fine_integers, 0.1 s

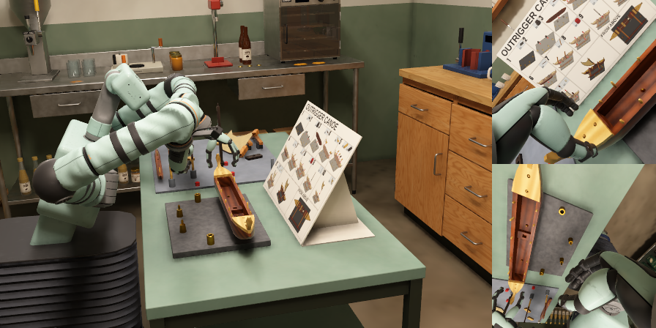R 403 -386 232, 31 93 -20, -43 -5 -90, 20, tips 13 23 105, 20 55 105, 5 56 105. L 520 -117 114, 0 1 -100, -100 5 0, 56, tips 13 -5 105, 20 -74 106, 5 -73 106. Base. Camera 321 -1630 626, 17 93 -32, 98 -19 -5
40342,-38593,23221,-16595,6246,555,2003,1260,2291,10471,1988,5525,10540,522,5584,10544,51970,-11715,11402,-21615,22713,87,5586,1280,-493,10453,2032,-7373,10556,547,-7304,10567,0,0,0

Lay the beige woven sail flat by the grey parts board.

40341,-38568,23227,-16604,6246,549,2010,1274,2288,10476,1985,5521,10541,520,5596,10550,52877,-11372,15248,-20182,23769,-448,4580,1280,-693,10453,2032,-7073,10556,547,-6904,10567,-7,-9,0
